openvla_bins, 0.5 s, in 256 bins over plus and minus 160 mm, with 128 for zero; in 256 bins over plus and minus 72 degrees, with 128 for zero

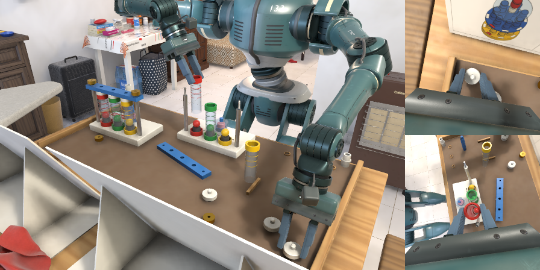R -22 -166 940, 42 89 17, -56 40 -73, 34. L 176 215 628, -19 96 20, -83 -26 49, 34. Base. Camera 526, 0 -88 -48

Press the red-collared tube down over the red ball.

128 136 133 128 128 128 0 128 128 128 128 128 128 0 128 128 128
